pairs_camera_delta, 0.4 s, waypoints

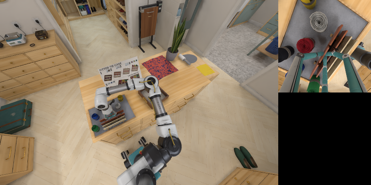R -252 214 880, 0 52 85, 46 76 -46, 0, tips 0 -9 198, 5 3 198, -3 3 199. Camera 924, 0 -52 -85

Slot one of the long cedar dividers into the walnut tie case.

position x=+36 y=-47 z=-34 rotation rx=-0.1 ry=+3.5 rz=+5.9 grip=+13 thumb thumb_x=+0 thumb_y=+15 thumb_z=-6 index index_x=-19 index_y=-12 index_z=-10 middle middle_x=+18 middle_y=-12 middle_z=-9
